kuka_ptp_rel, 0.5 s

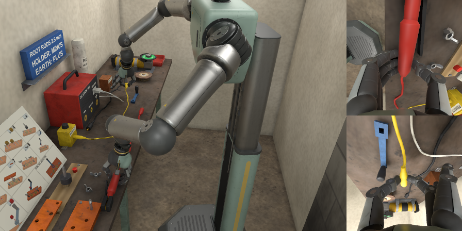R joints 71 71 -107 89 -57 -27 104, 440 -579 84, 7 -35 -93, 100 8 5, 10, tips 0 -15 144, 23 87 142, 0 12 145, -23 77 145. L joints 52 41 -91 101 -54 -38 -53, 453 156 23, 20 -8 -98, 97 -13 21, 26, tips 0 24 145, 23 -20 146, 0 -20 146, -23 -18 146. Torso joints 923. Base. Camera 329 1098 900, -9 -85 -53, -100 9 3

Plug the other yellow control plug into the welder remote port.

R: PTP_REL {A1 2.53, A2 11.51, A3 2.58, A4 26.27, A5 -0.63, A6 -7.11, A7 -15.18}
R: GRIP(0.3)
R: SET_thumb({thumb_x 0.0, thumb_y 6.4, thumb_z -6.9})
R: SET_index({index_x 0.0, index_y -0.6, index_z 0.3})
R: SET_middle({middle_x 0.0, middle_y -7.7, middle_z -12.2})
R: SET_ring({ring_x 0.0, ring_y 1.6, ring_z -0.9})
L: PTP_REL {A1 0.03, A2 -0.14, A3 0.01, A4 -0.35, A5 0.01, A6 0.20, A7 -0.13}
L: GRIP(11.0)
